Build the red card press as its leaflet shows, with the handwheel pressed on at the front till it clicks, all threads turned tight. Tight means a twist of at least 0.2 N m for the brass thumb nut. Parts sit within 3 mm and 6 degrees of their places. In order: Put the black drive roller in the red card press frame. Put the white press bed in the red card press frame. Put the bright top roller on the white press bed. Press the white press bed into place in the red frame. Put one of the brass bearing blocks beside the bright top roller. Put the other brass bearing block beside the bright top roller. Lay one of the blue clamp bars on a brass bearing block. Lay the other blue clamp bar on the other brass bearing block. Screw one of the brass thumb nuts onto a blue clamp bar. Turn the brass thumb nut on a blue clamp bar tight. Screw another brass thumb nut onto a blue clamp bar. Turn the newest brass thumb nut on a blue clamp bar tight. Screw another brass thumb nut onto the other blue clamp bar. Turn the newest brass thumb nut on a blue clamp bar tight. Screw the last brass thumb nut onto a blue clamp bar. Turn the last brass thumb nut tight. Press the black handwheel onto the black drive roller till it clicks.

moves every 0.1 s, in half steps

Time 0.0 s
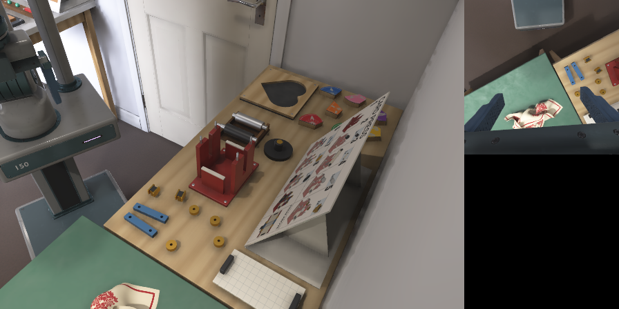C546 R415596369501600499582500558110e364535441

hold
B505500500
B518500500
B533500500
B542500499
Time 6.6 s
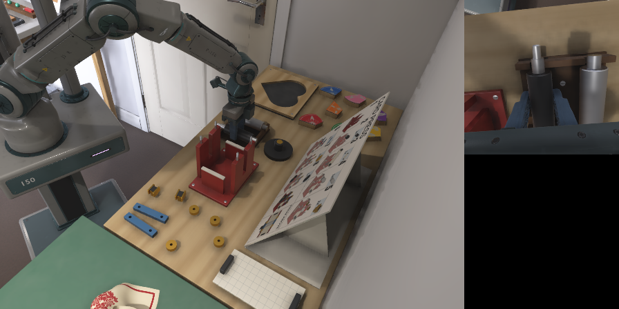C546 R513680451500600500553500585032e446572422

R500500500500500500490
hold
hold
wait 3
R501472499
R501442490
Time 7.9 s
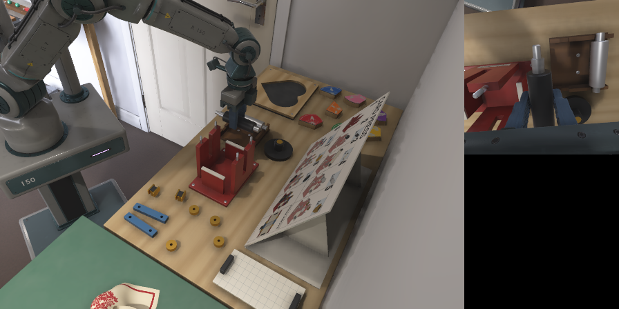C546 R511654434500600500553500585032e435561415

R471428408
R464442404
R457460405e448474462
R461494428
R475520457500500500500
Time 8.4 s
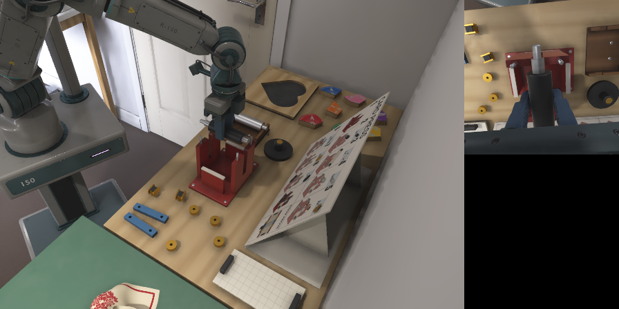C546 R502646412500600500552500585032e422554406

R490522485
R496508496
hold
hold
hold
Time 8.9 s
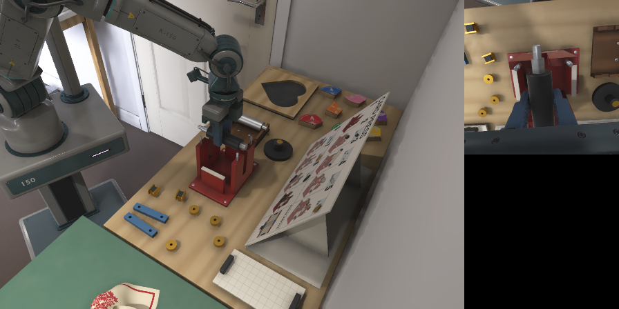C546 R502649411500600500552500585032e422554405

hold
R502498504
R506502508
R506508505
R503514503
R500532500
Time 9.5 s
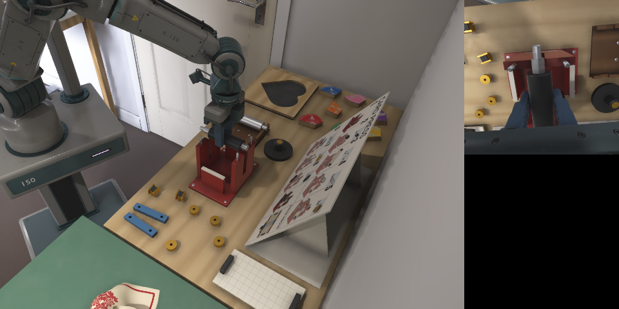C546 R503651412500600500552500585032e424555405

R499550501
R499562501
R499564501
R499560501
R497554500
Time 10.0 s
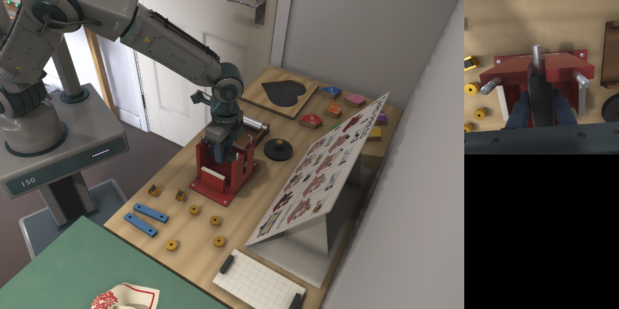C546 R503667412500600500552500585032e430561403

R497536500
R500518500
R500504500
hold
hold
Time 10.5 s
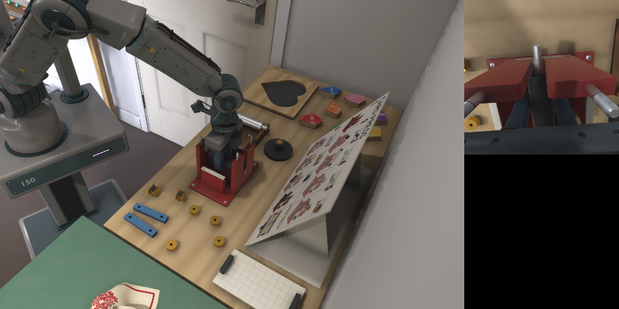C546 R503672412500600500552500585032e432563403

R499502501500500500512
hold
hold
R499502499
R497486497
R496460499500504500500
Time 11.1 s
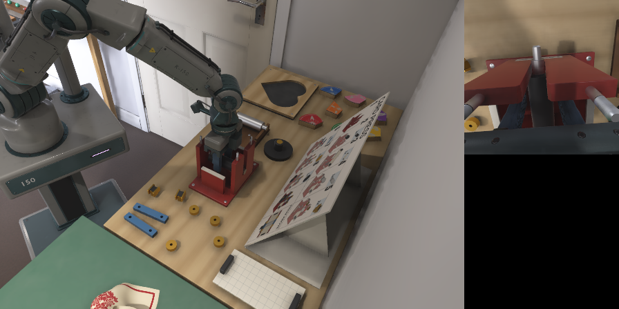C546 R503672412500600500552500585044e432563403

R491438492500514500500
R482432481500526500500
R479436464500536500486
R480444451500540500500
R484452441500540500500
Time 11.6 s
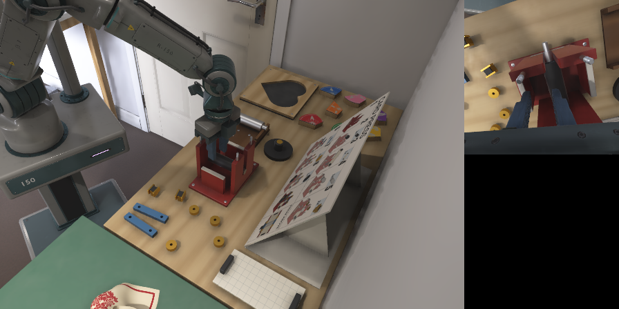C546 R499656406500600500571500571030e422554405

R488462434500540500500
R492470427500540500500
R496476425500540500500
R497482424500540500500
R499488422500540500500
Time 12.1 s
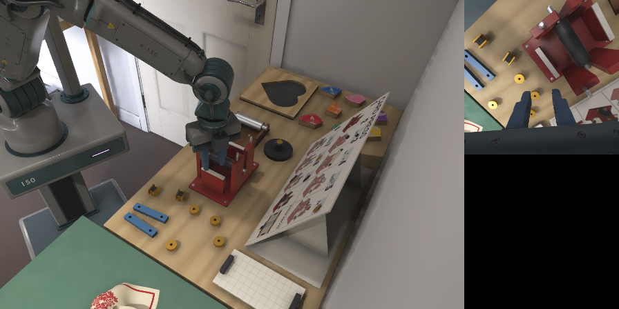C546 R497649387500600500591500541030e419553401

R500494421499540501500
R503500421499538501500
R505504422499538499500e510520469
R505508422499540499500
R507514422500540500500
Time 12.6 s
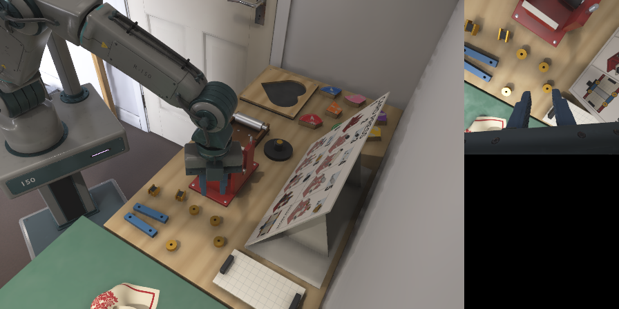C546 R498649367500600500600500507030e421558394

R510520427500540500500
R512526426499540499500
R512530429499540499500
R515538434500538500500
R518548443499538501500
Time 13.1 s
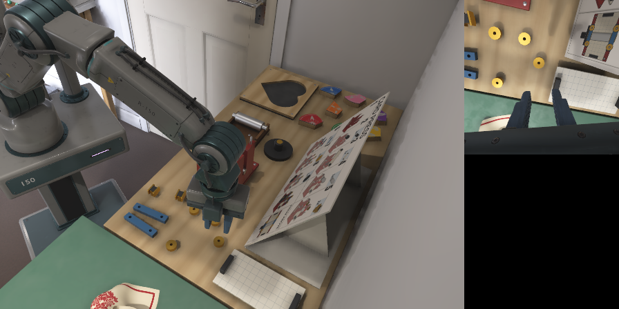C546 R502656348500600501596500471030e428568386

R518554454497538500500
R519558468499534499500
R513546480499526499500
hold
R501504499
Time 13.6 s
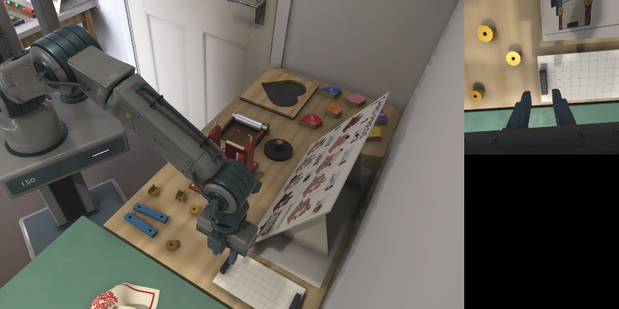C546 R505668340500600500585500448030e435579383

hold
R500500500
R504510501
R509532503
R509550503500502500500
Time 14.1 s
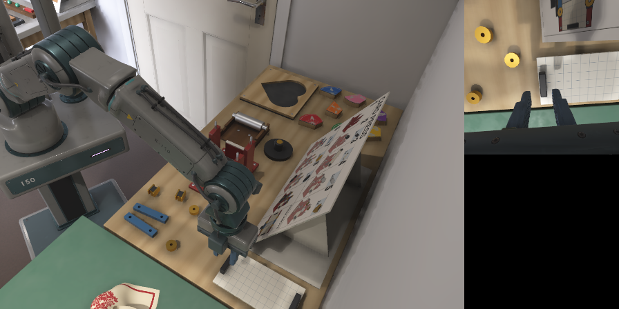C546 R506670341500600500585500448030e436580383

R504556501
R501544501
R500530500
R500514500
hold
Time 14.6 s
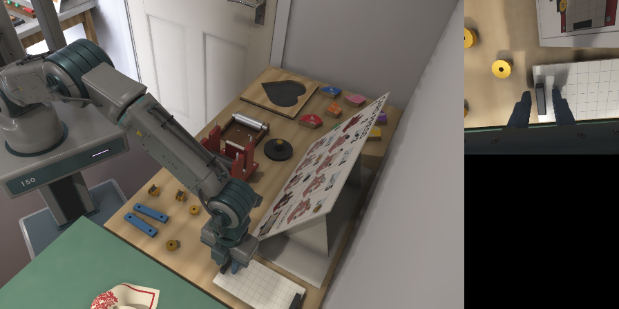C546 R507680341500600500585500447030e438585381

hold
R499502499
R499502499500500500470
hold
hold
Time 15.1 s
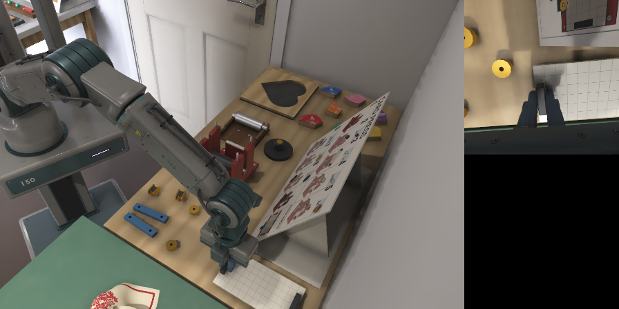C546 R507680341501600500585499447011e438584381

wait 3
R490484496501494501500
R476466491501488501500
R454450485500478500500
R436446481499468499500
R427444481499462499500e433436489
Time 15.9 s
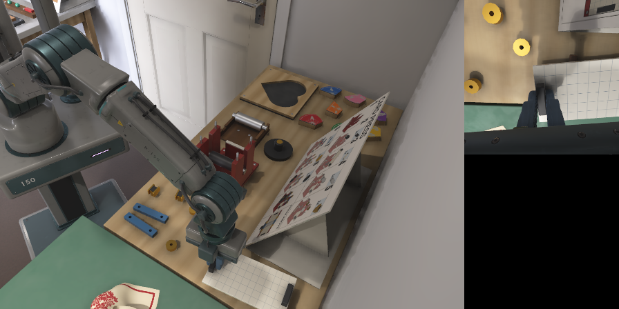C546 R498672338500600500592500461011e431576381

R426442488501462499500
R429438497503462500500
R432436505500462500500
R440434518500462500500
R446432529500464500500
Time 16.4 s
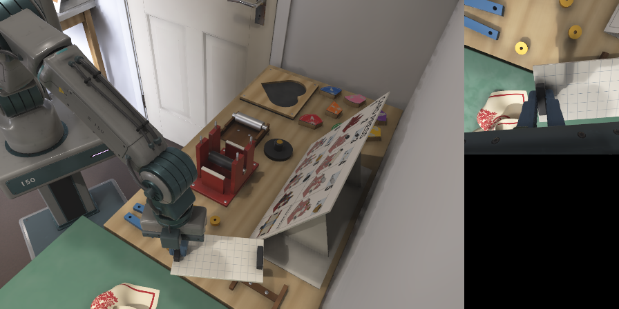C546 R480656338500600500600500495011e414560382

R456432541501464501500
R466432553501462501500
R480438566501462499500
R491446574501462499500
R503454579500462500500
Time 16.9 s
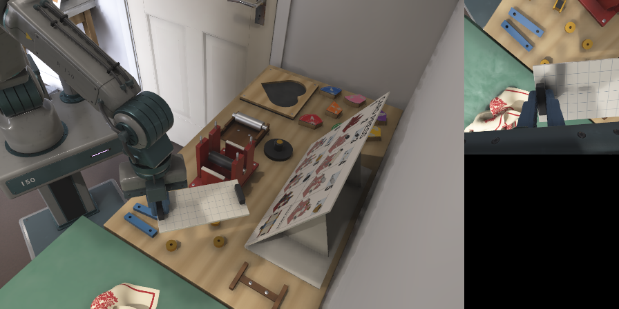C546 R472640352500600500596500529011e402548393

R514462584500462500500
R524472586501464499500
R531482584503464500500
R538494582501462501500
R545502581500462500500
